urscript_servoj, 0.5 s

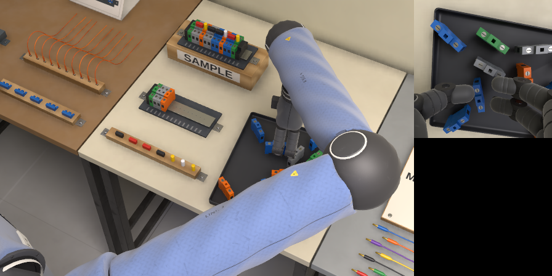R joints 115 27 -120 97 -69 19 -52, 809 -142 889, 0 -1 -100, -87 -49 1, 21, tips 0 -23 158, 15 21 160, -15 21 160. Torso joints 572. Base. Camera 27 -706 2181, 40 44 -80, 72 -69 -2
servoj([2.0059, 0.4695, -2.1022, 1.6946, -1.2105, 0.3392, -0.9032])
rq_move(220)
set_thumb([0.000, -0.023, 0.158])
set_index([0.015, 0.021, 0.160])
set_middle([-0.015, 0.021, 0.160])
set_torso([0.572])
set_base([0.000, 0.000, 0.0000])

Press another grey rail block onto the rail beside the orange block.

servoj([2.0098, 0.4997, -2.1327, 1.6783, -1.1999, 0.3414, -0.9353])
rq_move(219)
set_thumb([0.000, -0.022, 0.158])
set_index([0.015, 0.021, 0.159])
set_torso([0.573])
set_base([0.000, 0.000, 0.0001])
